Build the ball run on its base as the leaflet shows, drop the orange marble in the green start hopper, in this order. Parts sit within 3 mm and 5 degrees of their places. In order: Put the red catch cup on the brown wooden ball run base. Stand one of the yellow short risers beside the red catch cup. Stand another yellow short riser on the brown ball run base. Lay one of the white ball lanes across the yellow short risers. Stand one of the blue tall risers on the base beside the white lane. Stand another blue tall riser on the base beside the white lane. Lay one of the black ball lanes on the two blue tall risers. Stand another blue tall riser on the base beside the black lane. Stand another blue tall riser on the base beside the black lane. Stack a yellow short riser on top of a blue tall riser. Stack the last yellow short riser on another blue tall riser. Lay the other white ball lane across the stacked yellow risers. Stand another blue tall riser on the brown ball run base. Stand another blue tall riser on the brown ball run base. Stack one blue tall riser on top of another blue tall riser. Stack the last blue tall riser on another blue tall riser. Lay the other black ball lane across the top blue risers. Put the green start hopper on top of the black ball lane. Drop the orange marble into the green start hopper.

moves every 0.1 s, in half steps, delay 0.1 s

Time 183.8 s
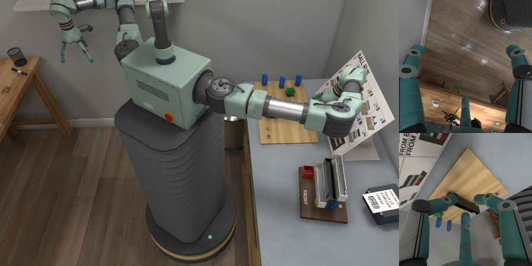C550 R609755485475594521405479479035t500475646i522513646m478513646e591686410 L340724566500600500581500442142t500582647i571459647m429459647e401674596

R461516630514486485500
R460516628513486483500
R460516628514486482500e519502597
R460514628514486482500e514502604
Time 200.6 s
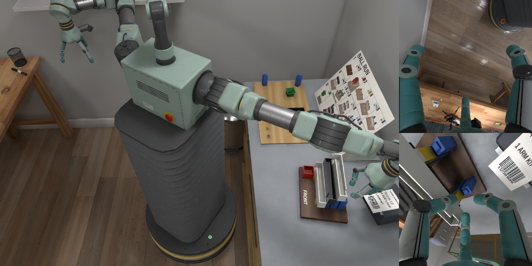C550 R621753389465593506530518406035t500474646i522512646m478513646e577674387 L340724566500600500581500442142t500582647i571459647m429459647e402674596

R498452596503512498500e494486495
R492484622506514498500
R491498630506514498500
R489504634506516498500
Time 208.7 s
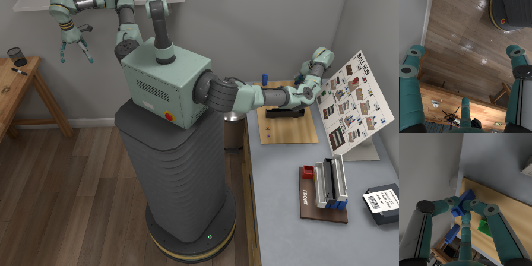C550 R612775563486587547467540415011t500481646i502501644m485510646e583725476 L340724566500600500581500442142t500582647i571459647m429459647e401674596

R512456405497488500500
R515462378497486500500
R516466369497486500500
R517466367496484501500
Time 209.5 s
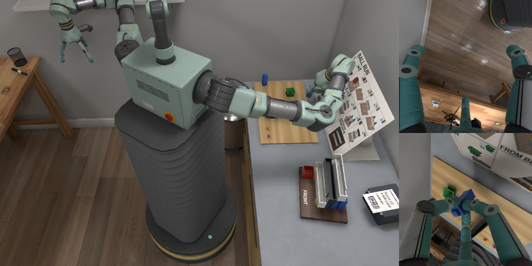C550 R617763524480589541482537409011t500481645i502501644m485510646e592718443 L340724566500600500581500442142t500582647i571459647m429459647e401674596

R516464369496484501500
R516464369496484501500
R515466368497484500500
R516466369497484500500
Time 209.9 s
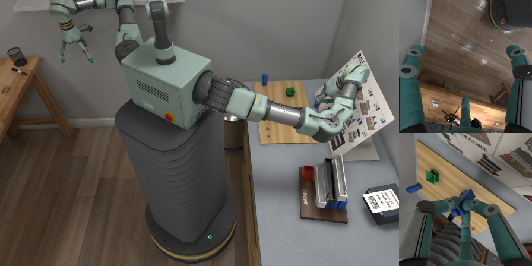C550 R620757501476590536490535407011t500481645i502501644m485510646e592712426 L340724566500600500581500442142t500582647i571459647m429459647e401674596

R515466368498484501500
R516466369497484502500
R516466369497484502500
R515466371497484502500
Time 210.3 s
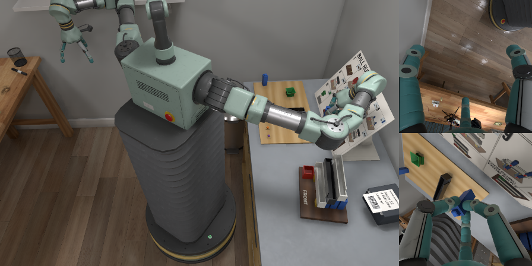C550 R623752479473590533499534406011t500481645i502501644m485510646e590702411 L340724566500600500581500442142t500582647i571459647m429459647e401674596

R513466369498484501500i492496495m513487491
R513466369497484500500
R513466369497484500500
R515466371497484502500
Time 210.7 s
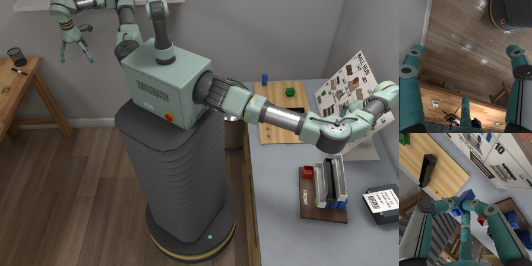C550 R626746456469591529508533406011t500481645i502501644m485510646e586692400 L340724566500600500581500442142t500582647i571459647m429459647e401674596

R515466371497484502500
R515466371498484501500
R512470370498484501500t500512495i492497496
R505486375498484501500
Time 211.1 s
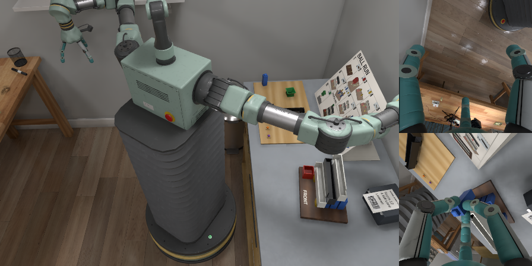C550 R629740433466591525517532407011t500481645i502501644m485510646e583685395 L340724566500600500581500442142t500582647i571459647m429459647e402674596

R499508387498486501500
R482548424498488501500
R470580462498494501500
R464586492
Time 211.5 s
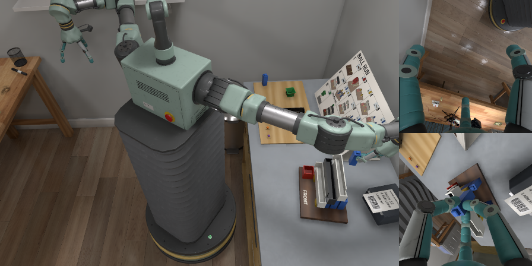C550 R628744415463591522524532408011t500481646i502501645m485510646e581682393 L340724566500600500581500442142t500582647i571459647m429459647e402674596

R471570501
R482540503
hold
hold
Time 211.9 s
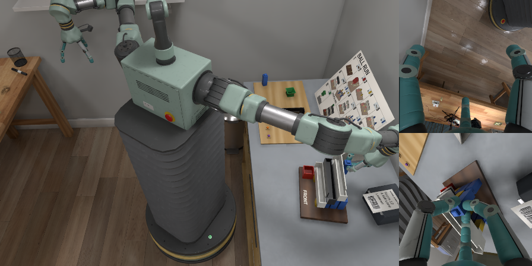C550 R624756415463590521524531408011t500481646i502501645m485510646e580681391 L340724566500600500581500442142t500582647i571459647m429459647e402674596

hold
Rt501512494i493497496m513486490
hold
hold
hold
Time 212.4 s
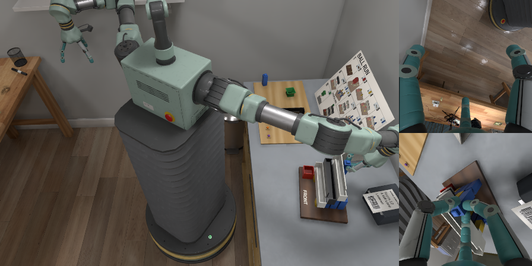C550 R624756415463590521524531408011t500481645i502501645m484510646e580681391 L340724566500600500581500442142t500582647i571459647m429459647e402674596

R496496501
hold
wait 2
R496496498499496496500
R494496499498494494500
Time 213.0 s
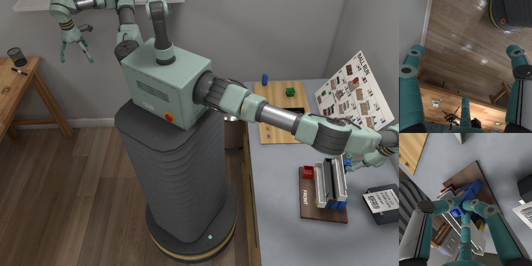C550 R624756416463590521524531408011t500481645i502501645m484510646e580681391 L340724566500600500581500442142t500582647i571459647m429459647e402674596

R493496500
R493498500
R494502499
R496504498
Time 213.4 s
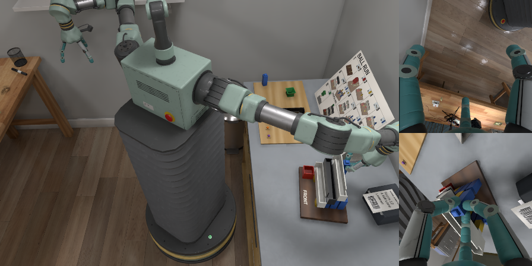C550 R623756416465592519527530408011t500481645i502501645m484510646e579679390 L340724566500600500581500442142t500582647i571459647m429459647e402674596

R497508500
R497508500
R497510500
R498508497
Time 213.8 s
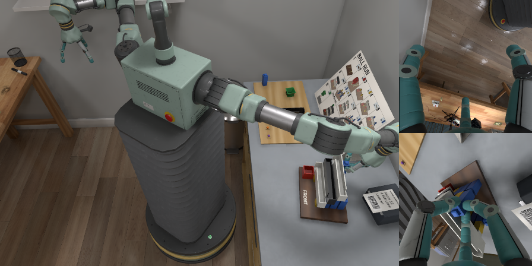C550 R623757416465592519527530408011t500481645i502501645m484510646e579680390 L340724566500600500581500442142t500582647i571459647m429459647e402674596

R496506498
R497502500
R497500500
hold
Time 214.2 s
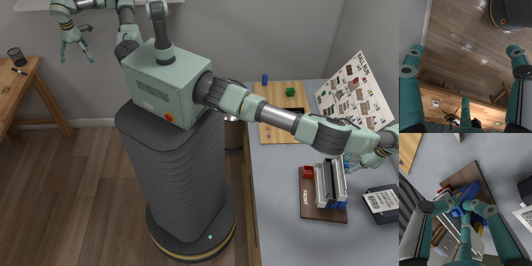C550 R623759416465592519527530408011t500481645i502501645m484510645e579680390 L340724566500600500581500442142t500582647i571459647m429459647e402674596

hold
Rt500506497i497498498m507492496
R497498500t500500501i499500500m501500500
Rt500499500i501501500m499501500
Rt500498500i503502500m498501500
R499498498t500497499i504502500m497502499
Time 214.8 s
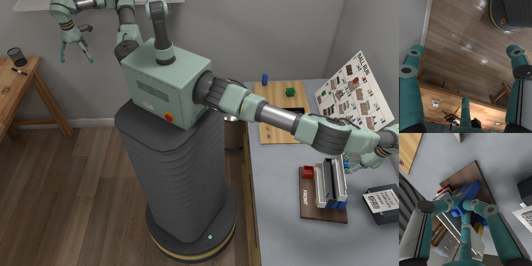C550 R623759416465592519527530408014t500479646i503502645m483511646e579681390 L340724566500600500581500442142t500582647i571459647m429459647e402674596

Rt500492500i512507501m493503500
Rt500492501i517510502m493503501
R497496500t500496501i516509502m496502501
Rt500501500m500500501
